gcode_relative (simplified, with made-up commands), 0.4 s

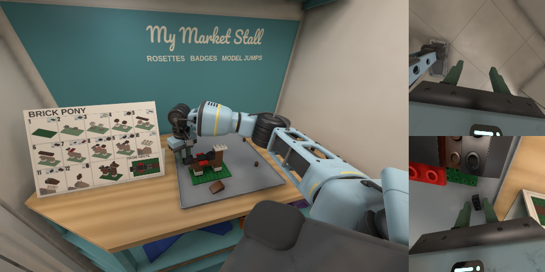R 583 -329 889, 0 -1 -100, 8 100 -1, 29. L -33 293 260, -32 0 -95, 1 100 0, 60. Base. Head -45 31. Camera 194 -64 1286, 61 -61 -52, -71 -71 0

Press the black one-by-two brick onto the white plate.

T1 G91 G1 X-0.1 Y0.0 Z-4.5
